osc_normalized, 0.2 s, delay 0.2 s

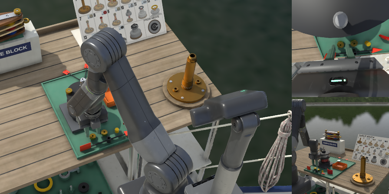R 450 98 50, 1 0 -100, -4 -100 0, 33. Base. Camera -601 515 1580, 56 -34 -76, -46 -89 6

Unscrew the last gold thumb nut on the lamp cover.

[0.067, 0.018, 0.307, 0.006, -0.002, -0.620, 0.40, 0.000, 0.000, 0.000]
